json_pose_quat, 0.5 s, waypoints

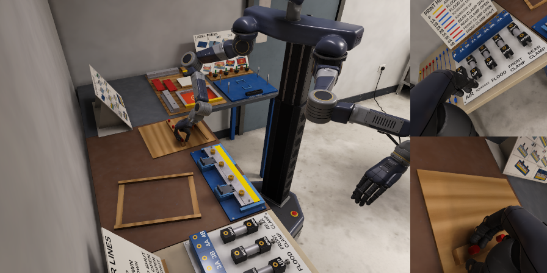R 412 -326 44, -1 0 -100, 35 -94 0, 22, tips 15 28 124, 23 65 126, 7 65 125, -10 40 66, -21 39 59. L 401 559 274, 0 0 -100, -92 38 0, 96, tips 15 12 123, 21 -106 124, 4 -106 125, -13 -107 122, -28 -104 102. Base. Camera 1257 632 1014, -58 -55 -60, -68 73 -1
{"right": {"position": [0.412, -0.326, 0.044], "rotation": [0.001, 0.984, 0.179, -0.004], "gripper": 0.022, "thumb": [0.015, 0.028, 0.124], "index": [0.023, 0.065, 0.126], "middle": [0.007, 0.065, 0.125], "ring": [-0.010, 0.040, 0.066], "little": [-0.021, 0.039, 0.059]}, "left": {"position": [0.401, 0.559, 0.274], "rotation": [0.002, 0.555, -0.832, 0.000], "gripper": 0.096, "thumb": [0.015, 0.012, 0.123], "index": [0.021, -0.106, 0.124], "middle": [0.004, -0.106, 0.125], "ring": [-0.013, -0.107, 0.122], "little": [-0.028, -0.104, 0.102]}, "base": [0.000, 0.000, 0.000]}

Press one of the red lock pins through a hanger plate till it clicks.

{"right": {"rotation": [-0.003, 0.983, 0.183, 0.000], "gripper": 0.008, "thumb": [0.015, 0.035, 0.124], "index": [0.023, 0.056, 0.126], "middle": [0.007, 0.057, 0.125]}, "left": {"position": [0.401, 0.560, 0.274]}, "base": [0.000, 0.000, 0.001]}
